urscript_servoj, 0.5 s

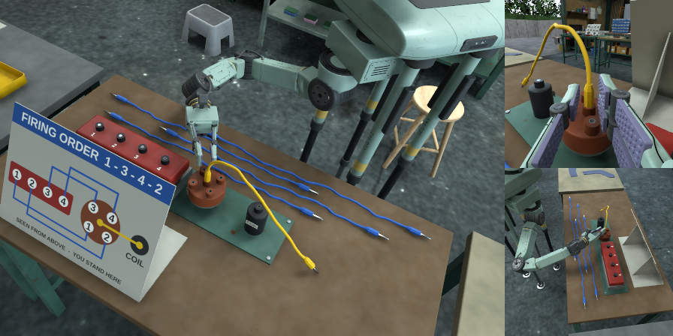R joints 71 72 -77 121 -45 39 -51, 685 148 1004, 21 97 -7, 98 -21 1, 23. Torso joints 592. Base. Camera 920 763 1742, -34 -56 -76, -91 38 13
servoj([1.2308, 1.2493, -1.3447, 2.1082, -0.7837, 0.6850, -0.8933])
rq_move(207)
set_torso([0.592])
set_base([0.000, 0.000, 0.0000])

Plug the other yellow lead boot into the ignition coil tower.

servoj([1.2567, 1.2710, -1.2724, 2.0909, -0.7289, 0.7551, -0.8751])
rq_move(188)
